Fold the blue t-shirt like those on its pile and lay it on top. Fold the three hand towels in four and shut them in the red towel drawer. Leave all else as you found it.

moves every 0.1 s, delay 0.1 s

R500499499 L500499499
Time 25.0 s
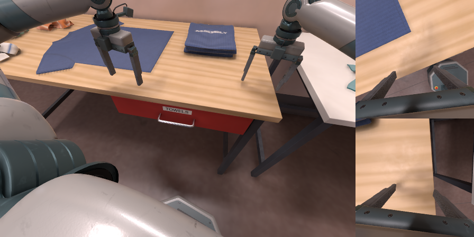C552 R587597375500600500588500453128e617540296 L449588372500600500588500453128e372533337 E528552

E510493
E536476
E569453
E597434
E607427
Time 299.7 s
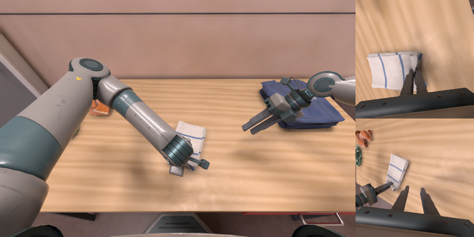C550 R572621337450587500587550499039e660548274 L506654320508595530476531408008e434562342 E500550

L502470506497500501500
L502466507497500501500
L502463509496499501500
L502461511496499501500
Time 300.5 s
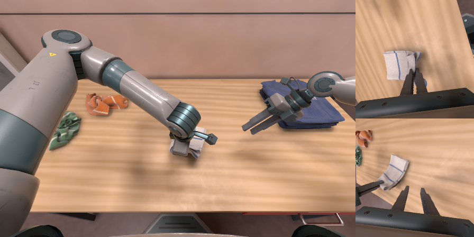C550 R572621337450587500587550499039e660548274 L508633326505597523476524406008e430543343 E500550

L503462521495499501500
L503462521495498501500
L502463521495498501500
L502464519496498500500
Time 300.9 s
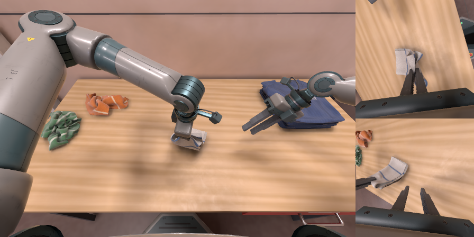C550 R572621337450587500587550499039e660548274 L509621333504598519477519404008e427533341 E500550

L500465516496498500500
L496465513496498500500
L490465510497497501500
L481465508497496501500
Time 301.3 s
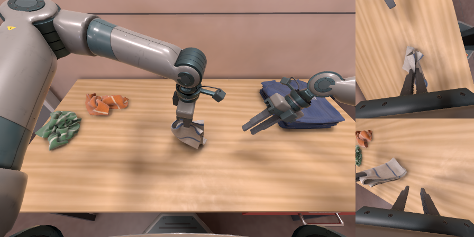C550 R572621337450587500587550499039e660548274 L509610338503599514479515403008e424527340 E500550

L473465506498496501500e475480490
L466469505498496500500e467483488
L462474503498496500500e465486487
L462482501498495500500
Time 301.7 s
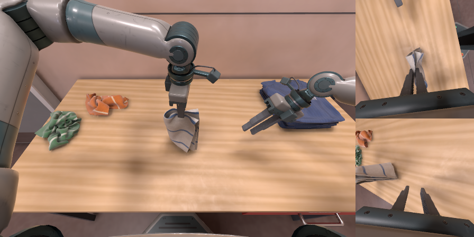C550 R572621337450587500587550499039e660548274 L502599341502599512483512402008e417521337 E500550

L462488500498495501500
L462493498499495501500
L462496495499494501500
L461497493500494500500
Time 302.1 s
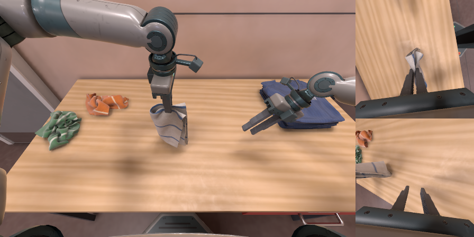C550 R572621337450587500587550499039e661548274 L491594342501599511487511401008e405519332 E500550

L460498491499494500500
L461498490500494500500
L463498489499494500500
L467498488500495500500e471499483
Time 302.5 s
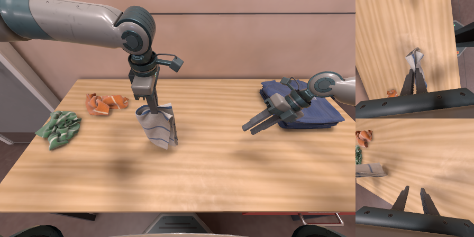C550 R572621337450587500587550499039e661548274 L478594340501599511493511401008e393519328 E500550

L470498489499496500500
L475499490500496500500
L479499492
L486500494
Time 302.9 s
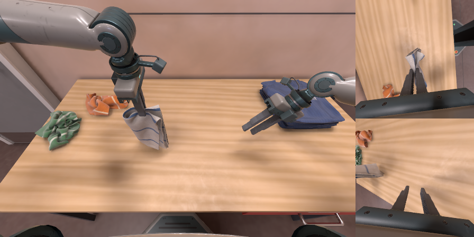C550 R573621337450587500587550499039e661548274 L469593337501599511498511401008e384519322 E500550

hold
L497499498499499501500
hold
hold
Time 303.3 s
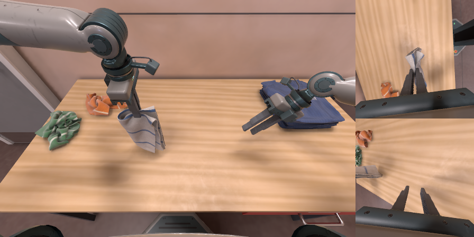C550 R573621337450587500587550499039e661548274 L465594335500599511499511401008e381520320 E500550

L499499499500499500500
hold
hold
hold
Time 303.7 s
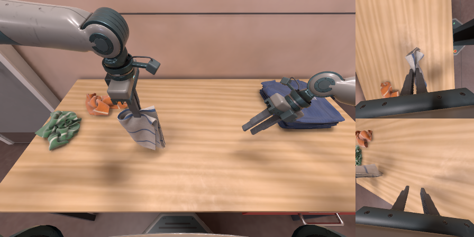C550 R573621337450587500587550499039e661548274 L465593335499599510499510401008e382519320 E500550

hold
B500500499
B500500495
B500500487
